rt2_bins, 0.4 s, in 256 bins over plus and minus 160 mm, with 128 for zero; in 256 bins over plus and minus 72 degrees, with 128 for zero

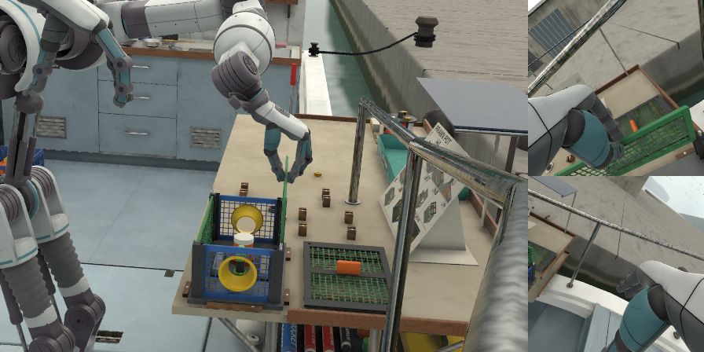R 502 -690 1417, 0 0 -100, 100 0 0, 119, tips 21 -14 152, 30 130 154, 6 130 155. L 725 -167 1140, 5 2 -100, -96 -26 -5, 1, tips 21 -46 153, 29 -66 155, 5 -69 154. Base. Camera 1020 -1632 1659, -22 92 -33, 97 25 6

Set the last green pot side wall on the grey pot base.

0 128 128 128 128 128 128 0 128 128 128 128 128 128 128 128 128 128 128 87 128 128 128 255 128 128 128 128 128 128 128 128 128 128 128 128
